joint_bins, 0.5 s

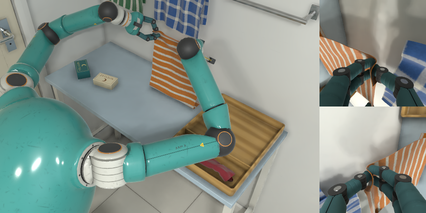R joints 103 59 -31 105 -121 82 50, 666 -116 275, 75 32 -58, -61 0 -79, 0, tips 0 -8 146, 12 1 146, -12 1 147. L joints 112 64 -44 105 -117 74 56, 666 97 281, 75 -34 -57, 60 -1 80, 0, tips 0 4 146, 12 -5 148, -12 -5 147. Torso joints 312. Base. Camera -224 -683 966, 56 47 -68, 65 -76 1

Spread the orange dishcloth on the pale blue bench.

128 128 128 128 128 128 128 0 128 128 128 128 128 128 128 128 128 128 128 128 128 128 128 128 0 128 128 128 128 128 128 128 128 128 128 128 128 128
